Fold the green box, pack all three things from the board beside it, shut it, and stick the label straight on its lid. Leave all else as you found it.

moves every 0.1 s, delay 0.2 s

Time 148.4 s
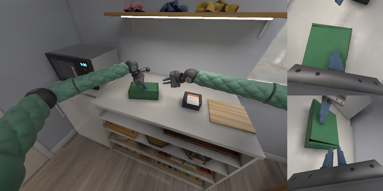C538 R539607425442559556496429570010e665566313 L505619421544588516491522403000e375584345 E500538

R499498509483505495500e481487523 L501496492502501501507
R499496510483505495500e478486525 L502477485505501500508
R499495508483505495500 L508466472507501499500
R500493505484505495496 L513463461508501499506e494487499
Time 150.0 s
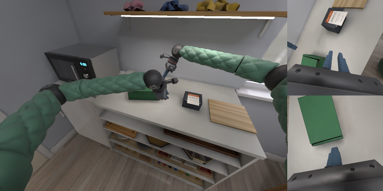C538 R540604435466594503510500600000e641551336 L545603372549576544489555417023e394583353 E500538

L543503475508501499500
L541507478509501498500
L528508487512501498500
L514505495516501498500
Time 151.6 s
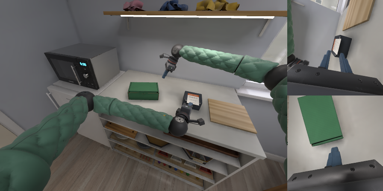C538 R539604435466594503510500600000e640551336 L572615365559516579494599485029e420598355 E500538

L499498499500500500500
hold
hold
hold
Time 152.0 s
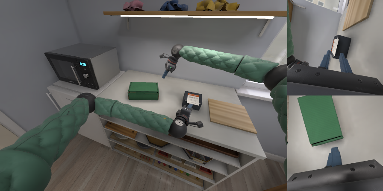C538 R539604435466594503510500600000e640551336 L573618366560513579495599487029e420599355 E500538

hold
hold
L500498500
hold
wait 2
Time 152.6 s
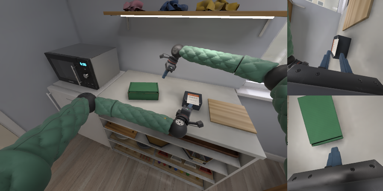C538 R539604435466594503510500600000e640551336 L574618366560514579495599487029e420599355 E500538

R482501488500499494500
R464505477499498489500e473490518
R453506471499497486500
R454505471499498486500
R456505471499498486500
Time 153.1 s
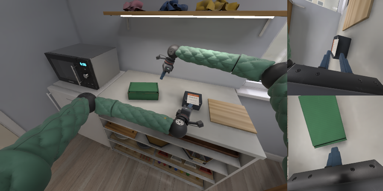C538 R530606429475597502508500600000e633546341 L573618366560514579495599487029e420599355 E500538

R457506471499498487500e458489522
R457511475499498489500
R460514480500499492500
R468520486
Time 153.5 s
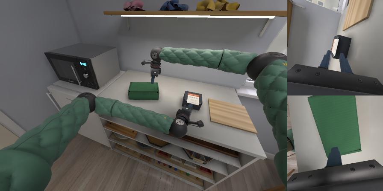C538 R512609418494600500505500600000e618541349 L574618366560514579495599487029e421599355 E500538

R477522491500500498500
R489520496
R496516498e492512504
R499509499e494509503
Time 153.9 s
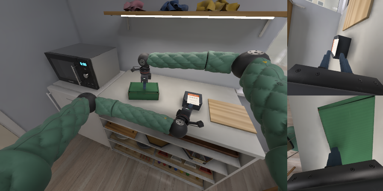C538 R501618413500600500505500600000e610545353 L574618366560514579495599487029e421599355 E500538

Re493504503
hold
hold
R499502499
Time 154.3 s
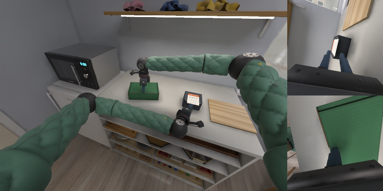C538 R500621413500600500505500600000e610545353 L574618366560514579495599487029e421599355 E500538

R499505499
R499507499
R499506499
R499507499
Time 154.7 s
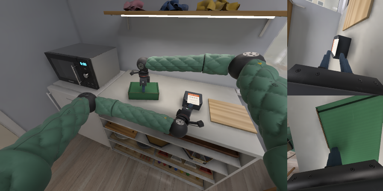C538 R500622413500600500505500600000e610546353 L574617366560514579495599487029e421599355 E500538

hold
hold
R500498499
R500489499
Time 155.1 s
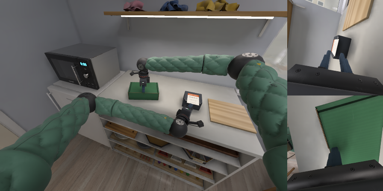C538 R500622414500600500505500600000e609546354 L574617367560514579495599487029e421599356 E500538

R504478501500500501500
R509469504500500503500
R521471511500500506500e517498493
R531479518501500509500e526504489
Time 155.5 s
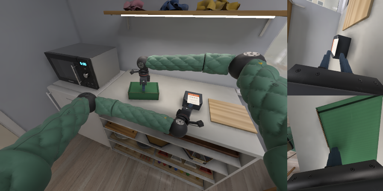C538 R502617414499600500505500600000e612543352 L574617366560514579495599487029e421598355 E500538

R536485521501500511500
R537488523501500512500
R535489522500500512500
R536489522500500511500e521515489
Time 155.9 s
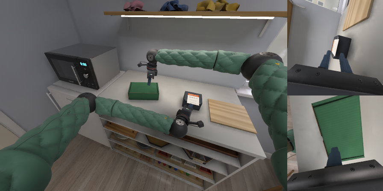C538 R514609422486599501505500600000e626546346 L574618366560514579495599487029e421599355 E500538

R536487522501500511500e520512488
R535488521501500511500
R521492513
R507496504500500502500
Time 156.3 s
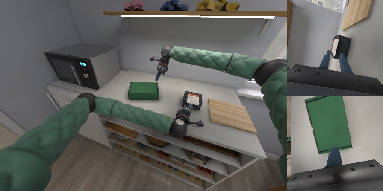C538 R530604431470595501505500600000e636549339 L574617366560514579495599487029e421598355 E500538

hold
hold
L508500511
L517503523
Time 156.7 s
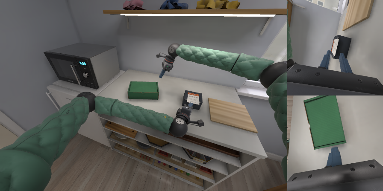C538 R533603434466594501504500600000e637549339 L573616366560514579495599487029e420598355 E500538

L520503526e514497503
L516503521
L511501516
L508501511
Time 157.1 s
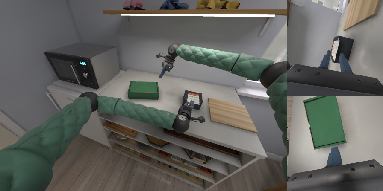C538 R534603434466594501504500600000e637549338 L580617375560513579495599487029e426597356 E500538

L504499505
hold
hold
L499499499500500500471
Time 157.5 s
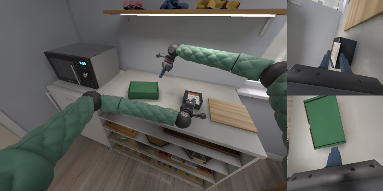C538 R533602434466594501504500600000e637549339 L583618379560514579495599487029e427597357 E500538

hold
R499498499
hold
hold
hold
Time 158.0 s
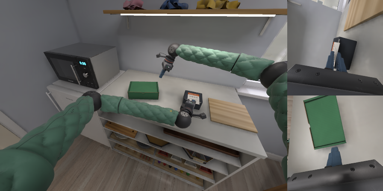C538 R533602434466594501504500600000e637549338 L583618379560514579495599487000e427597356 E500538

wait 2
L499488497
L498477496e500490503
L496465494e499482505
L493458494e495477506
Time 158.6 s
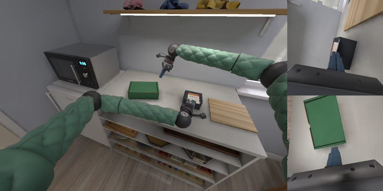C538 R533602434466594501504500600000e637549338 L583616379560514579494599487000e427595357 E500538

L483457499500499500500e486475505
L471460506500497500500e476477503
L459474515500495500500e464484499
L452487521501494499500e459491495
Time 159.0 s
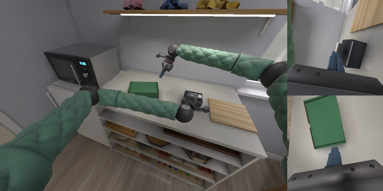C538 R533603434466594501504500600000e637549339 L578600379559514580495599487000e421585359 E500538

L449494524501494499500
L449497524500494500500
L450497524500494500500e458497489
L450498524500494500500e460495488
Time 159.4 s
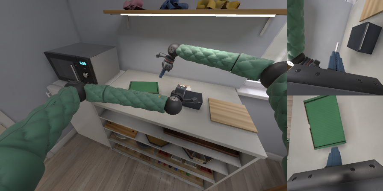C538 R533602434466594501504500600000e637549338 L559595387553513584496599487000e404581356 E500538

L449497524500494500500e460496486
L450497523500494500500e461497485
L450498523500494500500e463498484
L449498524500493500500e463499483
